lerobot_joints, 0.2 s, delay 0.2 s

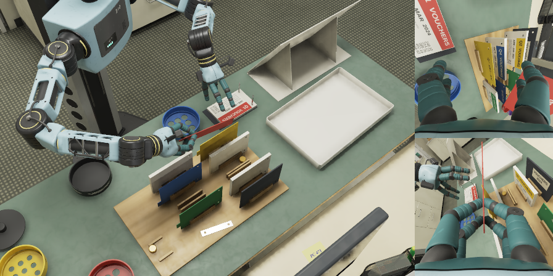R joints 83 75 -75 84 138 -66 57, 552 -306 242, 36 78 -51, 67 -60 -43, 0, tips 19 -6 129, 19 5 130, -19 6 130, -19 -5 131. L joints 75 6 -63 83 -127 85 26, 562 -88 180, 44 -31 -85, 64 -56 53, 112, tips 19 70 129, 19 -70 129, -19 -70 129, -19 70 129. Torso joints 631. Base. Camera 906 -973 1297, -23 53 -81, 92 40 0
{"right_j1.pos": 82.9, "right_j2.pos": 75.0, "right_j3.pos": -74.5, "right_j4.pos": 84.4, "right_j5.pos": 138.0, "right_j6.pos": -66.3, "right_j7.pos": 56.6, "right_grip.pos": 0, "right_thumb_x.pos": 18.6, "right_thumb_y.pos": -6.0, "right_thumb_z.pos": 129.2, "right_index_x.pos": 18.6, "right_index_y.pos": 5.1, "right_index_z.pos": 130.3, "right_middle_x.pos": -18.6, "right_middle_y.pos": 5.8, "right_middle_z.pos": 130.4, "right_ring_x.pos": -18.6, "right_ring_y.pos": -5.3, "right_ring_z.pos": 130.6, "left_j1.pos": 75.0, "left_j2.pos": 5.9, "left_j3.pos": -62.9, "left_j4.pos": 82.9, "left_j5.pos": -127.0, "left_j6.pos": 85.0, "left_j7.pos": 26.4, "left_grip.pos": 100, "left_thumb_x.pos": 18.6, "left_thumb_y.pos": 70.5, "left_thumb_z.pos": 128.8, "left_index_x.pos": 18.6, "left_index_y.pos": -70.4, "left_index_z.pos": 128.7, "left_middle_x.pos": -18.6, "left_middle_y.pos": -70.3, "left_middle_z.pos": 128.9, "left_ring_x.pos": -18.6, "left_ring_y.pos": 70.5, "left_ring_z.pos": 128.7, "t1.pos": 630.5, "forward.pos": 0.0, "left.pos": 0.0, "turn_left.pos": 0.0}

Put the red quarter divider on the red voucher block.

{"right_j1.pos": 82.4, "right_j2.pos": 75.7, "right_j3.pos": -74.3, "right_j4.pos": 84.7, "right_j5.pos": 139.4, "right_j6.pos": -66.7, "right_j7.pos": 57.1, "right_grip.pos": 0, "right_thumb_x.pos": 18.6, "right_thumb_y.pos": 18.0, "right_thumb_z.pos": 113.4, "right_index_x.pos": 18.6, "right_index_y.pos": -32.0, "right_index_z.pos": 98.9, "right_middle_x.pos": -18.6, "right_middle_y.pos": -32.4, "right_middle_z.pos": 98.7, "right_ring_x.pos": -18.6, "right_ring_y.pos": 32.7, "right_ring_z.pos": 98.0, "left_j1.pos": 73.8, "left_j2.pos": 0.0, "left_j3.pos": -66.9, "left_j4.pos": 87.1, "left_j5.pos": -145.7, "left_j6.pos": 63.7, "left_j7.pos": 30.8, "left_grip.pos": 100, "left_thumb_x.pos": 18.6, "left_thumb_y.pos": 70.6, "left_thumb_z.pos": 128.7, "left_index_x.pos": 18.6, "left_index_y.pos": -70.4, "left_index_z.pos": 128.7, "left_middle_x.pos": -18.6, "left_middle_y.pos": -70.5, "left_middle_z.pos": 128.8, "left_ring_x.pos": -18.6, "left_ring_y.pos": 70.2, "left_ring_z.pos": 129.3, "t1.pos": 630.7, "forward.pos": -0.1, "left.pos": 0.0, "turn_left.pos": 0.0}
